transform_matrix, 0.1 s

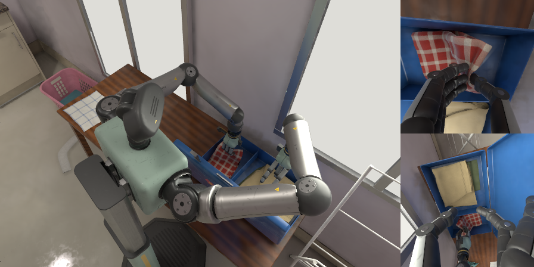R 499 -297 380, -1 -1 -100, -100 -1 1, 35, tips 0 -27 145, 23 103 129, 0 26 146, -23 102 129. L 548 31 117, 3 5 -100, 99 13 4, 1, tips 0 13 146, 23 -6 146, 0 -6 144, -23 -6 145. Base. Camera -149 -546 1452, 38 46 -80, 77 -64 0
right matrix: 0.008 -1.000 -0.008 0.499 -1.000 -0.007 -0.006 -0.297 0.006 0.008 -1.000 0.380; gripper: 0.035; thumb: 0.000 -0.027 0.145; index: 0.023 0.103 0.129; middle: 0.000 0.026 0.146; ring: -0.023 0.102 0.129
left matrix: -0.135 0.990 0.035 0.548 0.990 0.133 0.045 0.031 0.040 0.040 -0.998 0.117; gripper: 0.001; thumb: 0.000 0.013 0.146; index: 0.023 -0.006 0.146; middle: 0.000 -0.006 0.144; ring: -0.023 -0.006 0.145
base: 0.000 0.000 0.000

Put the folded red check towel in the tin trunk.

right matrix: 0.008 -1.000 -0.009 0.499 -1.000 -0.008 -0.007 -0.297 0.007 0.009 -1.000 0.379; gripper: 0.036; middle: 0.000 0.026 0.147; ring: -0.023 0.102 0.130
left matrix: -0.136 0.990 0.044 0.559 0.990 0.134 0.047 0.033 0.040 0.050 -0.998 0.101; gripper: 0.000; thumb: 0.000 0.010 0.145; index: 0.023 -0.005 0.146; middle: 0.000 0.000 0.142
